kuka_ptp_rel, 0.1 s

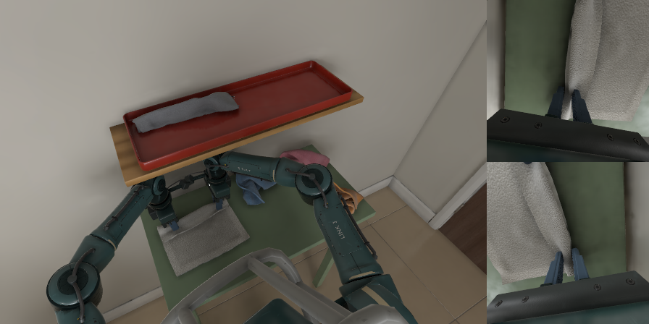R joints 99 14 -114 56 -64 78 -54, 582 -106 18, -7 8 -99, 100 1 -7, 18. L joints 95 9 -106 54 109 -81 -47, 572 51 18, -7 -9 -99, -100 -1 7, 17. Torso joints 251. Base. Camera 53 44 836, 60 -29 -75, -44 -90 -1

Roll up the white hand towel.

R: PTP_REL {A1 0.58, A2 1.15, A3 -0.19, A4 2.99, A5 -0.49, A6 -0.92, A7 1.61}
R: GRIP(17.6)
L: PTP_REL {A1 0.34, A2 1.14, A3 -0.08, A4 2.96, A5 -0.61, A6 0.82, A7 1.79}
L: GRIP(17.1)
SET_base({forward 0.3, left 0.0, turn_left 0.00})
